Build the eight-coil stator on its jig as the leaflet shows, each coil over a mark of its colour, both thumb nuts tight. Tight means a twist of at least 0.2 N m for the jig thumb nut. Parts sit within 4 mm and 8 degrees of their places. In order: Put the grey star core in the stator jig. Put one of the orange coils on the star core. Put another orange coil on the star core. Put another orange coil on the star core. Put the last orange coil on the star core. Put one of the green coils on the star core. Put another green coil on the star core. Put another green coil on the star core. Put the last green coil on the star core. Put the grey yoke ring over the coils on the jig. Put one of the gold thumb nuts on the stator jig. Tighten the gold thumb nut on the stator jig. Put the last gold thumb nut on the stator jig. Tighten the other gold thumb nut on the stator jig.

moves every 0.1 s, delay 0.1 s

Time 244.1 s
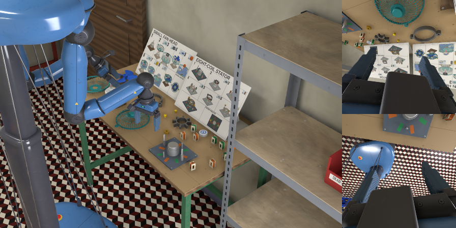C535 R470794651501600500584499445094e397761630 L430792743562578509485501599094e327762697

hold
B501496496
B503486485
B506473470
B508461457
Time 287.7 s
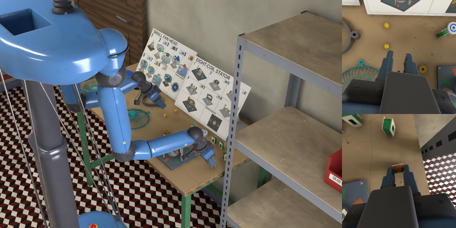C535 R543841643537589525555500417021e448784597 L486821733549583524544500410026e385783684

hold
R500492500
R499484500
R498475499500499500500
R494470498500498500500
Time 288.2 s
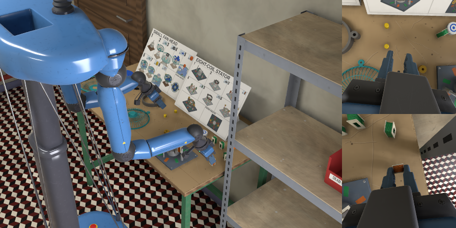C535 R543837643537589525555500417021e448784597 L486821733549583524544500410026e385783684

R478475491500495500500
R461484485500491500500
R452492483500489500500
R448497485501488500500
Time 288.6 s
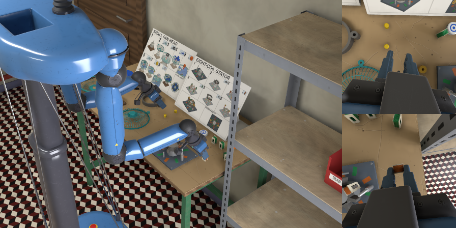C535 R531827638535589529563500422021e439784593 L486822733549584524544500410026e385783684

R447500494501487500500
R447501505500487500500
R450500516500488500500
R452500524500488500500
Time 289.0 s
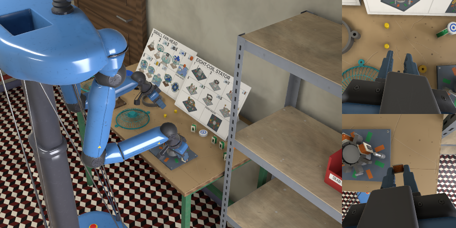C535 R508827637529589535577500436021e420781585 L486821733549583524544500410026e385783684

R455502528500488500500
R460505528501489500500
R475511518501493500500
R490515507
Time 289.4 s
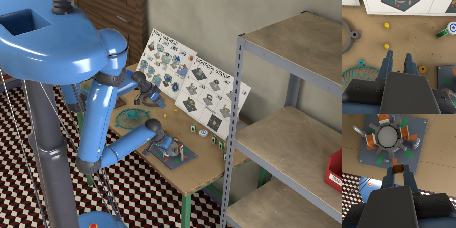C535 R490829649524589539586499449021e417777572 L486821733549583524544500410026e385783684

R498510503
R500503501
hold
hold
R502502504
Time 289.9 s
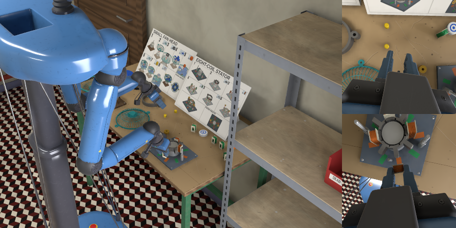C535 R489832649523589540587500450021e418777570 L486821733549583524544500410026e385783684

R504504507500500501500
R505504508
R505502508
R505501509
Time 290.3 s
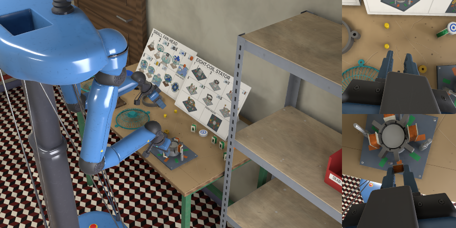C535 R490833652522589540587501450021e420778572 L486821733549583524544500410026e385783684

R505500509
R505499509
R505499509
R503500506
